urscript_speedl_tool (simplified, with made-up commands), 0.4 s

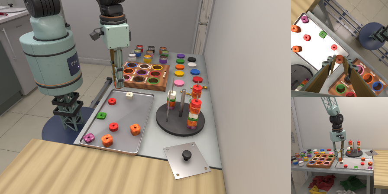R -112 415 686, 0 100 0, -38 0 93, 31. Camera 1365, 1 59 81, 100 -1 0

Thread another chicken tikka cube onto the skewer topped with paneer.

speedl(in_tool([-0.146, -0.139, -0.126, 0.01, 0.00, 0.56]), a=5)
rq_move(215)
